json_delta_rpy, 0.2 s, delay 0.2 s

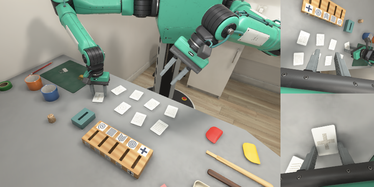R 439 -459 13, 0 1 -100, -7 -100 -1, 49. L 626 -175 254, -1 -51 -86, -44 -77 46, 36. Camera 1078 -298 566, -76 5 -65, 3 100 5

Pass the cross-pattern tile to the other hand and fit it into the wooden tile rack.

{"right": {"position": {"x": -0.6, "y": 0.3, "z": 11.9}, "grip": 0.36}, "left": {"position": {"x": 0.2, "y": -2.4, "z": -1.3}, "rotation": {"roll": -1.7, "pitch": 0.1, "yaw": -0.5}}}
